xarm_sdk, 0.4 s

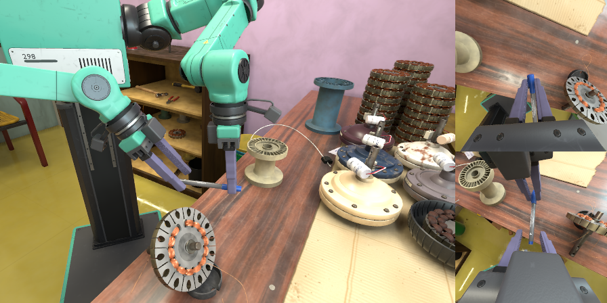R 403 196 103, 14 58 -80, 87 -46 -18, 38. L 449 291 95, 11 6 -99, 89 -45 7, 14. Camera 840 109 402, -81 35 -47, 37 93 5
right.set_servo_cartesian([403.2, 196.4, 103.4, -167.5, -35.0, 55.1])
right.set_gripper_position(402)
left.set_servo_cartesian([448.9, 291.2, 94.5, 175.8, -5.7, 63.6])
left.set_gripper_position(148)

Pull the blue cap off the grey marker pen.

right.set_servo_cartesian([404.4, 196.6, 102.3, -167.5, -35.0, 55.1])
right.set_gripper_position(0)
left.set_servo_cartesian([448.9, 291.1, 94.6, 175.8, -5.7, 63.6])
left.set_gripper_position(2)
